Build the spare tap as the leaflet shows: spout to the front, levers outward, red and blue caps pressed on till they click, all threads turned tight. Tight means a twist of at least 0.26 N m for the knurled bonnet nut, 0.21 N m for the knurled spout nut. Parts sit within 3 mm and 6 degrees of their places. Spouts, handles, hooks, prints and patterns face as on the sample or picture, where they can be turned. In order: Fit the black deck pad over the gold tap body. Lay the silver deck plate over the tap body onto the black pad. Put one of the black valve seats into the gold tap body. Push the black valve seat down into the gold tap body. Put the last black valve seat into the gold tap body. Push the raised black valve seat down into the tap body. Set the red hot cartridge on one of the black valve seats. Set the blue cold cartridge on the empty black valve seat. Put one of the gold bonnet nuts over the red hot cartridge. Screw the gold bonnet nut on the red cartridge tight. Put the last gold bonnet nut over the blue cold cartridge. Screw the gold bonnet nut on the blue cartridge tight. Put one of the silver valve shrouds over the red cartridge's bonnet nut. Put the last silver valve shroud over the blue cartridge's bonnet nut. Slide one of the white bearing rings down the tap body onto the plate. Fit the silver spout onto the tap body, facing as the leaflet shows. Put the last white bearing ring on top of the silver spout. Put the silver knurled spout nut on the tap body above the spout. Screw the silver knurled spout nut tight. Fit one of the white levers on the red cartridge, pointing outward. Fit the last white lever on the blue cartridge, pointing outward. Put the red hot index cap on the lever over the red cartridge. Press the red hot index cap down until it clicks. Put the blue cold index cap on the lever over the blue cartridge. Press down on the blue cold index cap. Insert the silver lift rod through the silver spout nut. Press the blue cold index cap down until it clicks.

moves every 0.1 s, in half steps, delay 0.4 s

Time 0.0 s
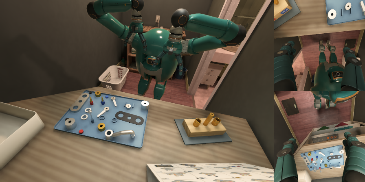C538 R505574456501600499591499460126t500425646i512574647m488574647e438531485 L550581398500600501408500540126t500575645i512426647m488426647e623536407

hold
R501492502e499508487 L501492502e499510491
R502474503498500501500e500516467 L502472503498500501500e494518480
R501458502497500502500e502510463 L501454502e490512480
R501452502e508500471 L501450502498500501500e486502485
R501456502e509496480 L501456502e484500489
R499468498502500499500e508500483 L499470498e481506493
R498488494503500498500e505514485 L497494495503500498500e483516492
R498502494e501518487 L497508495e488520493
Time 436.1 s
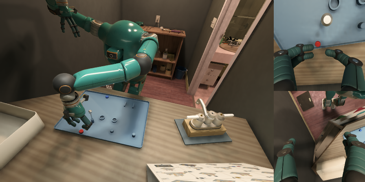C538 R397562468501600499583498444126t500425646i512574647m488574647e355535522 L447627335500600500592500460027t500523630i512479630m488479630e512565371

L498514501505500497500
L497530502508500495500
L496540500508500495500
L497538499508500497500
L500532500
L500524500500500500500
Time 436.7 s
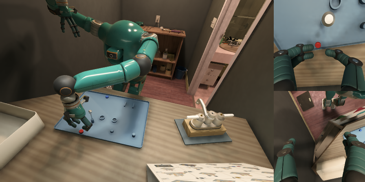C538 R397562468501600499583498444126t500425646i512574647m488574647e355535522 L446629335500600501592500460027t500523630i512479630m488479630e511566371

L500512500
hold
hold
Lt500494500i500504500m500504500
Li500505500m500505500
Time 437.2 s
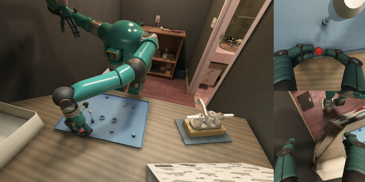C538 R397562468501600499583498444126t500425646i512574647m488574647e355536522 L446638335503600507592500460027t500523630i512479630m488479630e506571373

Lt500494500m500505500
Li500505500m500505500
Lt500498500i500505500m500505500
Lt500498500i500505500m500505500
Lt500502500i500505500m500499500
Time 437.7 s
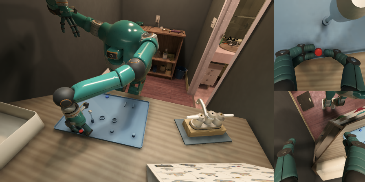C538 R397563468501600499583498444126t500425646i512574647m488574647e355536522 L446639335503600506592500460019t500518630i512482630m488482631e506571373

Li500505500
Li500505500
Li500505500
Li500505500
Lt500496499i500500499m500502499
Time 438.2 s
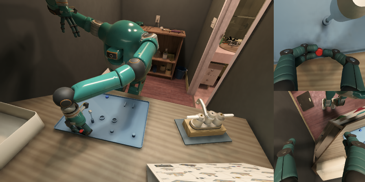C538 R397563468501600499583498444126t500425646i512574647m488574647e355536522 L446639335503600506592500460013t500517630i512489630m488485631e506571373

Li500499499
L500498500t500496499i500500499m500503499
L500496500
L500494500t500497499i500502499m500503499
L500490500m500503499
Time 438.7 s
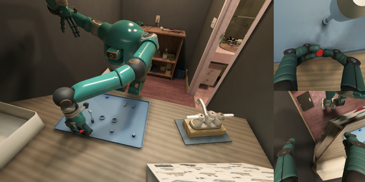C538 R397563468501600499583498444126t500425646i512574647m488574647e355536522 L446639335503600506592500460011t500517630i512493630m488485631e506571373

L500486500
L498482501t500497498i500502499m500504499
L498478501
L500476500
L500484500
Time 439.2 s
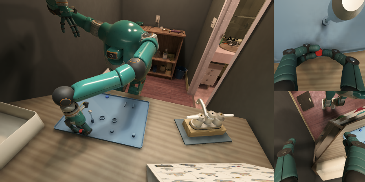C538 R397562468501600499583498444126t500425646i512574647m488574647e355536522 L446637335503600506592500460010t500516630i512493630m488485631e506570373

hold
hold
hold
hold
L500478500
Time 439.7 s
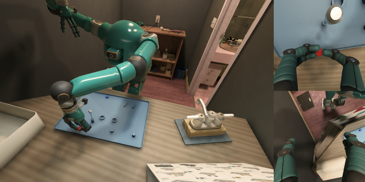C538 R397563468501600499583498444126t500425646i512574647m488574647e355535522 L446632335503600506592500460009t500515629i512494630m488485631e507568373

L500454500
L500428500
L504416500
L522410500500506500500
L545420504500512500500
L577448505500516500500
L600476505500518500500t500497499i500501500m500505497
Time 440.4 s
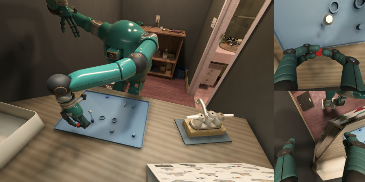C538 R397562468501600499583498444126t500425646i512574647m488574647e355536522 L446623335503600506592500460009t500515629i512494630m488485631e507563372

L610492505500520500500
L610492508501520502500
L611492507502520499500
L610490505502520499500
L609490506500520500500
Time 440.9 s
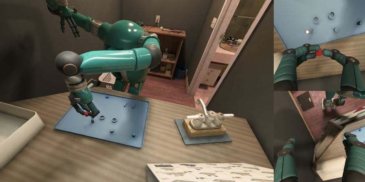C538 R397563468501600499583498444126t500425646i512574647m488574647e355536522 L462606336503600505586500450009t500515629i512494630m488485631e524554370

L611492507500518500500
L611492507500518500500
L609490506500520500500
L609490506502520499500
L611492507502520499500
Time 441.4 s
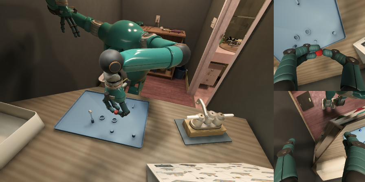C538 R397563468501600499583498444126t500425646i512574647m488574647e355536522 L492604338503600504575500434009t500516629i512494630m488486631e554552375

L611492507500520500500
L610490505500518500500
L609490506500518500500
L611492507499520498500
L611492507499520498500
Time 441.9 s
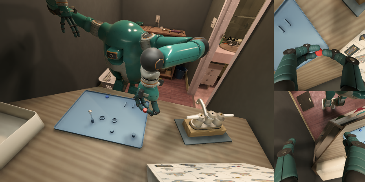C538 R397563468501600499583498444126t500425646i512574647m488574647e355536522 L522601339504600504562501421009t500516629i512494630m488486631e576547387

L611490507500520500500
L610490505500520500500e530486550
L609490506499520498500
L610492508499520498500
L611492507500520500500
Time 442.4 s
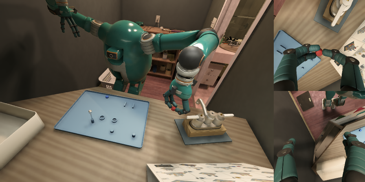C538 R397563468501600499583498444126t500425646i512574647m488574647e355536522 L552599341504600502547500412009t500516630i512494630m488486631e590541404

L611490507500520500500
L611492507499520498500
L609496506499518498500
L599504506500518500500e506508506
L567530505500516500500
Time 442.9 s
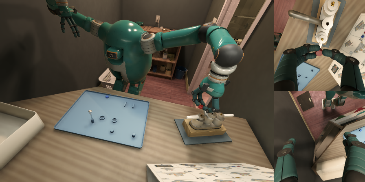C538 R397563468501600499583498444126t500425646i512574647m488574647e355535522 L583596343503600501530500404009t500516629i512494630m488486631e596537416

L534552502499512498500
L512550500499506498500
L502536499
L500518500
hold
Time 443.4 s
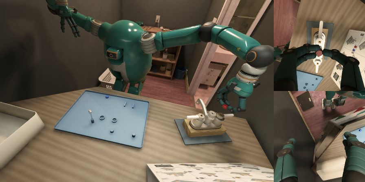C538 R397562468501600499583498444126t500425646i512574647m488574647e356535522 L609598344502600499513499401009t500516630i512494630m488486631e598537419

hold
hold
hold
hold
hold
L497504499497500499500
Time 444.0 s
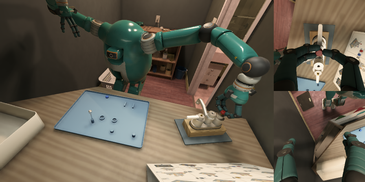C538 R397563468501600499583498444126t500425646i512574647m488574647e356535522 L611606344503600499511499401009t500516629i512494630m488486631e598538419

L496506498496500498500
L497506499
L500504500
L500504500
L500506500
L500506500
L500506500
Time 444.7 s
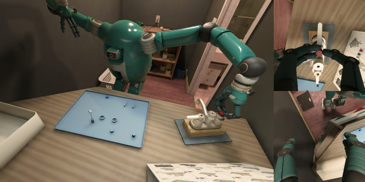C538 R397563468501600499583498444126t500425646i512574647m488574647e356535522 L610607344504600497511497401009t500516629i512494630m488486631e598538419

hold
hold
hold
hold
Li500500501
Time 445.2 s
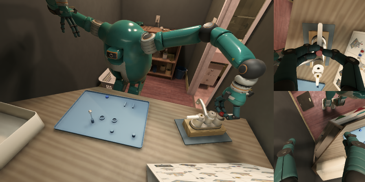C538 R397563468501600499583498444126t500425646i512574647m488574647e355535522 L610608344504600497511497401009t500516630i512494630m488486630e598538419

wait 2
Lt500498499m500502499
Lt500501500i500500499m500501500
Lt500502500i500499499m500498500
Lt500503500i500497500m500497500
Lt500504500i500495500m500496500
Lt500505500i500488500m500494500
Lt500502500m500498500
hold
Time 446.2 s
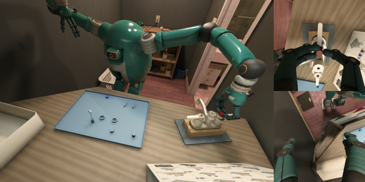C538 R397563468501600499583498444126t500425646i512574647m488574647e356535522 L610608344504600497511497401011t500517630i512493630m488485631e598538419

hold
hold
hold
hold
L500488500
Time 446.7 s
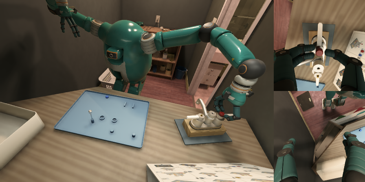C538 R397563468501600499583498444126t500425646i512574647m488574647e356535522 L610609344504600497511497401023t500521630i512481630m488481631e598538419

L499478503502500503500
L495482515503500505500
L490490525503500505500
L492502524502500503500
L495512515502500503500
L499514506
L500512500
